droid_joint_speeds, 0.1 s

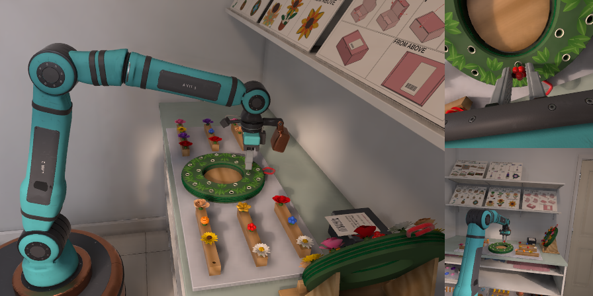R joints -6 8 94 0 77 6, 736 65 918, 0 0 -100, 1 100 0, 23. Base. Camera 629 -953 1499, 2 89 -46, 100 0 4

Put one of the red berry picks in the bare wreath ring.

[0.00, 0.00, 0.04, 0.00, -0.05, 0.00, 0.85, 0.000, 0.000, 0.00]
